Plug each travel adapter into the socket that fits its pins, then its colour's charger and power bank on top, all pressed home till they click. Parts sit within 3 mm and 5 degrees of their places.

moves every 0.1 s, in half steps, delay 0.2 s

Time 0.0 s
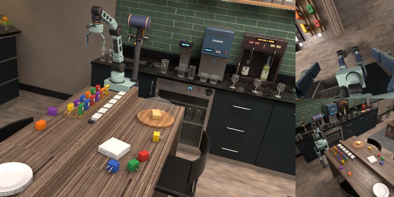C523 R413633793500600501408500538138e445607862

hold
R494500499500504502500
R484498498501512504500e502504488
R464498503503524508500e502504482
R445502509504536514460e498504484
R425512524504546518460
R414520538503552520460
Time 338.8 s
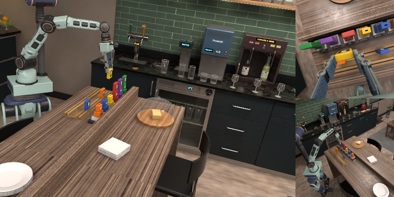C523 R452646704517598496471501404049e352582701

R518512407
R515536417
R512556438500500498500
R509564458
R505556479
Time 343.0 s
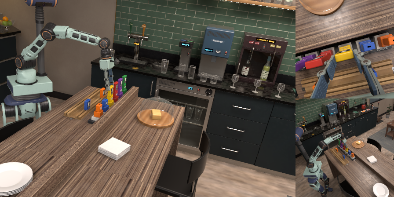C523 R458667675518598495471500404049e358592688

hold
hold
R498492500
hold
R498492500500500500513
hold
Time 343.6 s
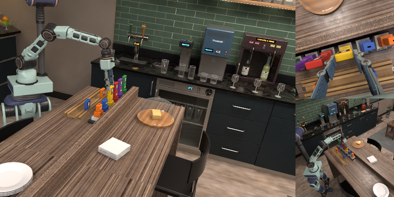C523 R458667675518598495471501404049e358592688

hold
hold
hold
hold
hold
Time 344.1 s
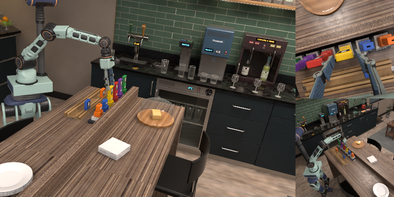C523 R458666675518598495471501404062e358591688

hold
R500492500
R498480500e497500496
R496462501
R492450497
R477450495
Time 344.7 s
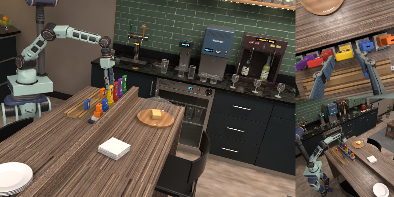C523 R458663675518598495471501404062e357591688

R458464491
R438488486
R425512480
R418532477498500502500
R418546477
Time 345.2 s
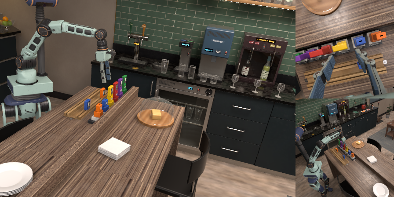C523 R447654672518598495471501404062e345582689

R425558480500498502500
R435566483
R449570485500500502500
R462568489
R477552493e494502487
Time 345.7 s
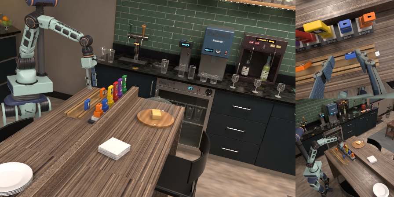C523 R428667667518598495472500404062e333576691

R487534496
R496516499
hold
hold
hold
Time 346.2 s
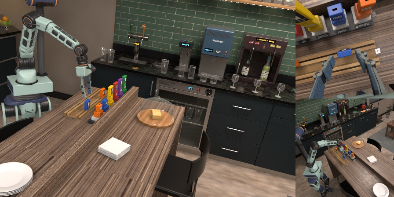C523 R422679665517598495472500404062e331576689

R500508502
R498520502
R498532502
R500538502
R500538502
